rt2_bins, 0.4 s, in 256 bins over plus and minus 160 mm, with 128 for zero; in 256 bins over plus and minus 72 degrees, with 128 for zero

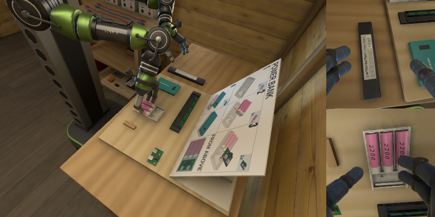R 473 -120 72, 0 1 -100, 0 100 1, 47, tips 0 -32 145, 12 31 147, -12 31 147. L 456 190 120, 69 -14 -71, -21 -98 0, 80, tips 0 49 145, 12 -48 146, -12 -48 147. Base. Camera 695 -467 555, -25 58 -77, 87 48 8

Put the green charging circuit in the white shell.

0 181 65 132 128 128 129 162 128 128 128 128 128 128 128 128 128 128 128 128 128 128 128 93 128 128 128 128 128 128 128 128 128 128 128 128
